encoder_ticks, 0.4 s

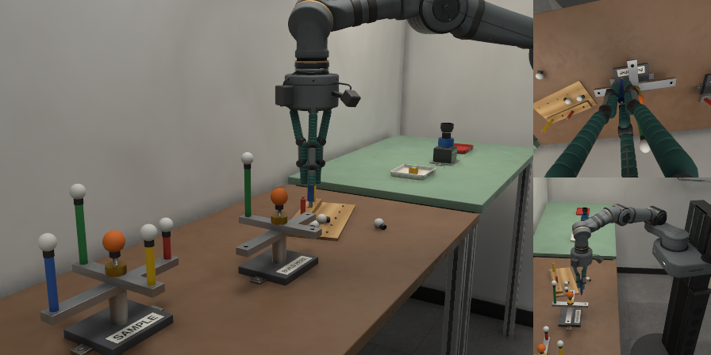R joints 64 -91 66 37 -27 92 -19, 583 92 988, -1 0 -100, -32 95 0, 11. Torso joints 843. Base. Camera 327 1143 1253, 30 -92 -24, -95 -31 0
2777,1012,2804,2466,1740,3094,1832,11,843,0,0,2048

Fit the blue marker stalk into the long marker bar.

2449,1290,2843,2371,1711,3164,1852,0,841,0,0,2048
